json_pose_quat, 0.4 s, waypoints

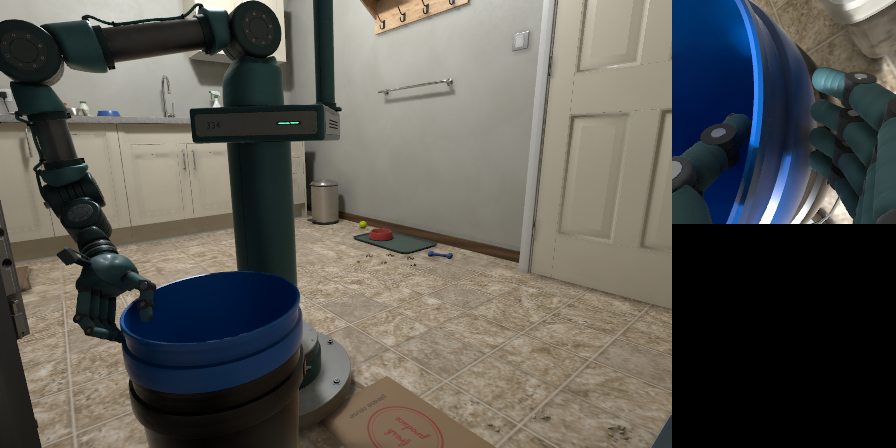R 445 -105 416, 47 63 -62, 39 -78 -50, 40, tips 0 -32 145, 35 26 147, 12 26 147, -12 26 147, -35 26 147. Camera 985 347 724, -97 -14 -22, -14 99 -2
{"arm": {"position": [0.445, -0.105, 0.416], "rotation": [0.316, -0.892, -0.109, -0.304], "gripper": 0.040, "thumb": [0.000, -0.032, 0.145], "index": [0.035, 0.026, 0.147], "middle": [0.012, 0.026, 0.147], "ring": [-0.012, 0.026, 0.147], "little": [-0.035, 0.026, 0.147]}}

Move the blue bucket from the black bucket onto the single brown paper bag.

{"arm": {"position": [0.445, -0.105, 0.417], "gripper": 0.025, "thumb": [0.000, -0.023, 0.145], "index": [0.035, 0.018, 0.147], "middle": [0.012, 0.018, 0.147], "ring": [-0.012, 0.018, 0.147]}}
